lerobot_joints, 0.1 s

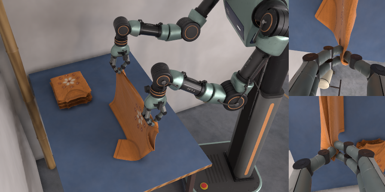R joints 35 -15 71 -11 -99 -12, 611 -111 231, 11 4 -99, 95 29 12, 0, tips 0 -10 144, 12 2 146, -12 3 146. L joints 15 2 106 -1 -111 17, 507 257 241, 15 5 -99, -94 -29 -16, 0, tips 0 20 143, 12 4 144, -12 3 144. Torso joints 893. Base. Camera 647 1122 1201, -9 -72 -68, -99 13 0
{"right_j1.pos": 35.0, "right_j2.pos": -15.1, "right_j3.pos": 70.6, "right_j4.pos": -11.4, "right_j5.pos": -99.4, "right_j6.pos": -11.5, "right_grip.pos": 0, "right_thumb_x.pos": 0.0, "right_thumb_y.pos": -9.6, "right_thumb_z.pos": 144.4, "right_index_x.pos": 11.5, "right_index_y.pos": 2.4, "right_index_z.pos": 145.9, "right_middle_x.pos": -11.5, "right_middle_y.pos": 3.1, "right_middle_z.pos": 146.2, "left_j1.pos": 14.7, "left_j2.pos": 1.6, "left_j3.pos": 105.7, "left_j4.pos": -1.3, "left_j5.pos": -111.4, "left_j6.pos": 16.5, "left_grip.pos": 0, "left_thumb_x.pos": 0.0, "left_thumb_y.pos": 19.8, "left_thumb_z.pos": 143.1, "left_index_x.pos": 11.5, "left_index_y.pos": 3.6, "left_index_z.pos": 144.1, "left_middle_x.pos": -11.5, "left_middle_y.pos": 3.1, "left_middle_z.pos": 144.2, "t1.pos": 892.9, "forward.pos": 0.0, "left.pos": 0.0, "turn_left.pos": 0.0}

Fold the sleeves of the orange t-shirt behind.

{"right_j1.pos": 34.9, "right_j2.pos": -15.0, "right_j3.pos": 70.0, "right_j4.pos": -11.3, "right_j5.pos": -98.7, "right_j6.pos": -11.4, "right_grip.pos": 0, "right_thumb_x.pos": 0.0, "right_thumb_y.pos": 17.3, "right_thumb_z.pos": 127.4, "right_index_x.pos": 11.5, "right_index_y.pos": -19.4, "right_index_z.pos": 133.0, "right_middle_x.pos": -11.5, "right_middle_y.pos": -19.8, "right_middle_z.pos": 133.0, "left_j1.pos": 14.4, "left_j2.pos": 1.6, "left_j3.pos": 105.2, "left_j4.pos": -1.4, "left_j5.pos": -110.6, "left_j6.pos": 16.5, "left_grip.pos": 0, "left_thumb_x.pos": 0.0, "left_thumb_y.pos": -4.4, "left_thumb_z.pos": 131.8, "left_index_x.pos": 11.5, "left_index_y.pos": 21.2, "left_index_z.pos": 133.4, "left_middle_x.pos": -11.5, "left_middle_y.pos": 20.9, "left_middle_z.pos": 133.2, "t1.pos": 918.2, "forward.pos": 0.0, "left.pos": 0.0, "turn_left.pos": 0.0}
